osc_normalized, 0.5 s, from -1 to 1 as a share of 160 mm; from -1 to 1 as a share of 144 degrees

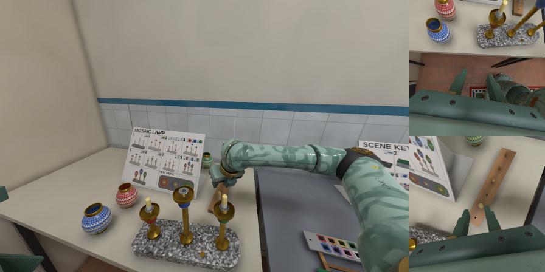R 525 -368 117, 47 -16 -87, -31 -95 0, 34. L 483 97 180, 23 -45 -86, -89 -46 0, 45. Base. Head -36 20. Camera 201 -55 482, 76 -55 -34, -59 -81 0

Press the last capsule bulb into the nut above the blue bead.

[0.079, -0.065, -0.124, -0.001, 0.000, -0.034, 0.39, 0.000, 0.000, 0.000, 0.000, 0.000, 0.000, 0.18, 0.000, 0.000, 0.000, 0.000, 0.000]
